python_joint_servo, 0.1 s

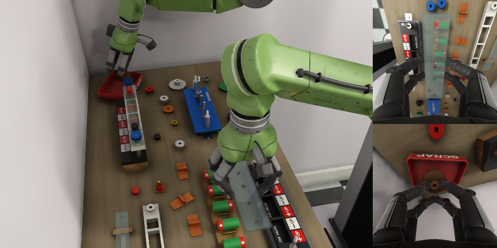R joints 19 31 0 59 156 83 67, 645 -396 74, 32 -11 -94, 34 94 1, 11, tips 18 -14 146, 18 13 146, -18 5 145, -18 -6 145. L joints -5 -25 56 78 126 140 -49, 426 166 150, -1 0 -100, 100 0 -1, 38, tips 18 27 146, 18 -27 146, -18 -27 146, -18 27 146. Torso joints 830. Base. Camera 587 585 683, -11 -74 -66, -98 17 -3
right.servo_j([0.339, 0.545, 0.004, 1.021, 2.728, 1.444, 1.168])
right.gripper.move(0.011)
right.move_thumb(0.018, -0.014, 0.146)
right.move_index(0.018, 0.013, 0.146)
right.move_middle(-0.018, 0.005, 0.145)
right.move_ring(-0.018, -0.006, 0.145)
left.servo_j([-0.086, -0.440, 0.975, 1.365, 2.203, 2.447, -0.859])
left.gripper.move(0.038)
left.move_thumb(0.018, 0.027, 0.146)
left.move_index(0.018, -0.027, 0.146)
left.move_middle(-0.018, -0.027, 0.146)
left.move_ring(-0.018, 0.027, 0.146)
torso.move(0.830)
base.move(0.000, 0.000, 0.000)

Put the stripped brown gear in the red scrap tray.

right.servo_j([0.338, 0.561, -0.014, 0.989, 2.744, 1.401, 1.185])
right.gripper.move(0.000)
right.move_thumb(0.018, -0.001, 0.140)
right.move_index(0.018, -0.007, 0.136)
right.move_middle(-0.018, -0.014, 0.135)
right.move_ring(-0.018, 0.013, 0.135)
left.gripper.move(0.023)
left.move_thumb(0.018, 0.011, 0.141)
left.move_index(0.018, -0.007, 0.140)
left.move_middle(-0.018, -0.008, 0.141)
left.move_ring(-0.018, 0.007, 0.140)
